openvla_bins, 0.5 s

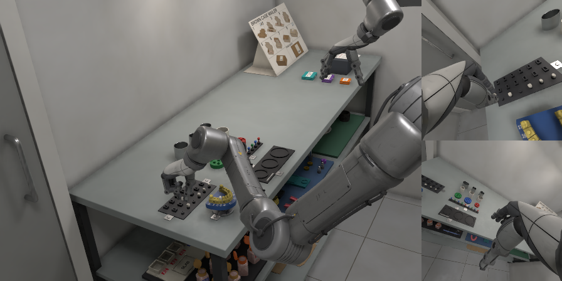R 399 -189 1387, 8 87 48, -72 -29 64, 104, tips 9 -10 133, 25 112 135, 7 113 135, -11 113 131. L -84 161 1324, 7 87 48, 91 14 -38, 0, tips 17 -39 135, 17 -60 136, 7 -47 78, -10 -43 69. Base. Camera 843, -8 -87 -48

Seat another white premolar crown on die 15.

128 128 128 128 128 128 255 128 128 128 128 128 128 128 128 128 128 128 128 150 112 117 133 192 162 0 128 128 128 128 128 128 128 128 128 128 128 128 128 128 128
